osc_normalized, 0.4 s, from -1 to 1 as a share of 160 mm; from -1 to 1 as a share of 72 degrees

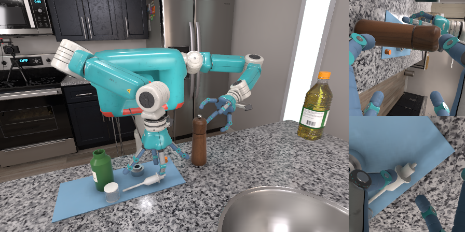R 544 -35 63, 0 0 -100, 100 7 0, 36, tips 0 -25 123, 92 0 112, 0 25 123, -94 0 110. L 421 202 135, 45 -84 -30, 73 15 67, 97, tips 0 56 123, 55 0 123, 0 -55 123, -55 0 123. Base. Camera 1014 -120 410, -89 26 -37, 29 96 -3

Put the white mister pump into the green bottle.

[-0.030, 0.031, -0.130, 0.000, 0.000, 0.007, 0.47, 0.000, 0.006, 0.000, 0.000, 0.000, 0.000, 0.000, -0.015, -0.008, 0.007, 0.000, 0.006, 0.000, 0.000, 0.000, 0.000, 0.000, 0.000, -0.54, 0.000, 0.000, 0.000, 0.000, 0.000, 0.000, 0.000, 0.000, 0.000, 0.000, 0.000, 0.000, 0.000, 0.000, 0.000]
